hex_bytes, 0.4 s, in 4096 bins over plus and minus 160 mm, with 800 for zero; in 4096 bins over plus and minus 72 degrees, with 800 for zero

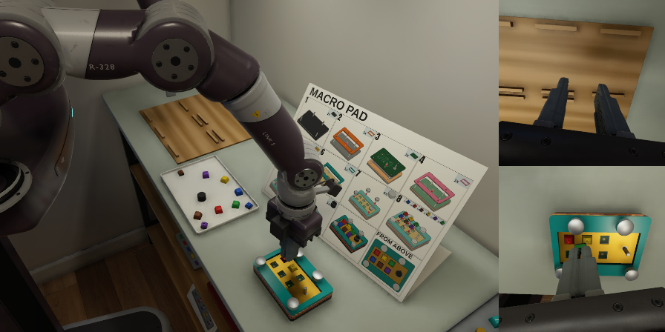R 74 610 486, -2 100 1, 67 2 -74, 3. L -258 563 1086, 0 100 -1, -41 0 91, 36. Base. Camera 683, -1 63 78, 100 1 0

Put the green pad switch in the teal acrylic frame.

7D094E8BF7FF7FD901FFF8027FA7FD8008008009E8800800800
